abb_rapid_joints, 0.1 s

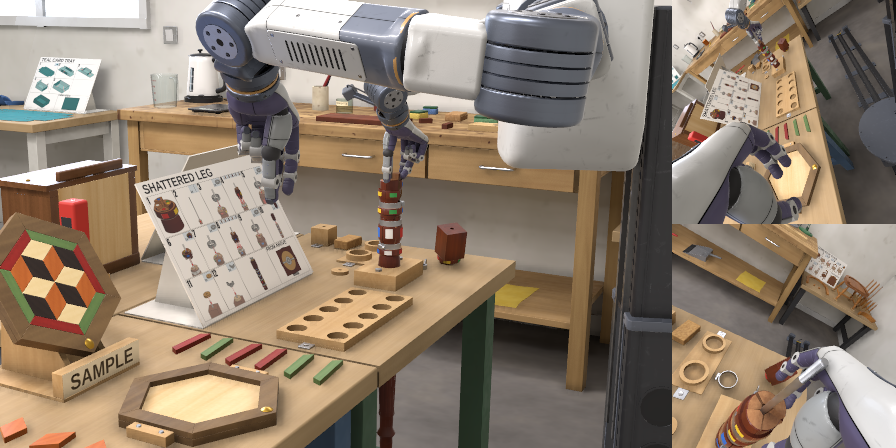R joints 31 95 -58 114 54 -92 149, 327 -596 226, 10 -10 -99, -48 -88 4, 54, tips 11 3 124, 27 86 126, 6 58 125, -10 42 59, -21 40 54. L joints 71 84 -65 111 -56 80 114, 400 331 370, 0 0 -100, 3 100 0, 31, tips 13 -24 124, 21 -74 125, 4 -67 125, -10 -42 57, -22 -41 51. Torso joints 818. Base. Camera 181 1407 587, 13 -96 -23, -99 -14 0
T_ROB_R: MoveAbsJ [30.9,95.0,-58.0,113.6,53.7,-92.0,149.4], vmax, fine, tool0;
T_ROB_R: g_MoveTo 54.2;
T_ROB_R: Set_thumb [11.1,3.0,124.4];
T_ROB_R: Set_index [26.8,86.1,126.4];
T_ROB_R: Set_middle [5.6,58.2,125.3];
T_ROB_R: Set_ring [-9.5,42.2,59.2];
T_ROB_R: Set_little [-20.9,40.4,53.8];
T_ROB_L: MoveAbsJ [70.8,83.7,-65.3,111.1,-56.4,79.9,114.0], vmax, fine, tool0;
T_ROB_L: g_MoveTo 31.0;
T_ROB_L: Set_thumb [12.6,-24.3,124.2];
T_ROB_L: Set_index [20.7,-73.6,125.0];
T_ROB_L: Set_middle [3.9,-67.0,125.0];
T_ROB_L: Set_ring [-9.8,-42.2,56.7];
T_ROB_L: Set_little [-21.9,-41.1,51.3];
Set_torso [818.0];
Set_base [0.0,0.0,0.0];

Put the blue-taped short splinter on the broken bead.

T_ROB_R: MoveAbsJ [30.7,94.4,-58.1,113.1,53.4,-91.9,149.6], vmax, fine, tool0;
T_ROB_R: g_MoveTo 54.1;
T_ROB_R: Set_thumb [11.1,3.1,124.5];
T_ROB_R: Set_index [26.8,86.5,126.4];
T_ROB_R: Set_middle [5.7,57.9,124.5];
T_ROB_R: Set_ring [-9.6,42.6,59.2];
T_ROB_R: Set_little [-21.3,40.4,54.3];
T_ROB_L: MoveAbsJ [70.9,83.7,-65.3,111.0,-56.4,79.9,114.1], vmax, fine, tool0;
T_ROB_L: g_MoveTo 31.3;
T_ROB_L: Set_thumb [12.7,-23.8,124.3];
T_ROB_L: Set_index [20.7,-73.5,124.8];
T_ROB_L: Set_middle [4.0,-66.8,124.9];
T_ROB_L: Set_ring [-10.0,-42.8,57.0];
T_ROB_L: Set_little [-21.2,-41.1,51.9];
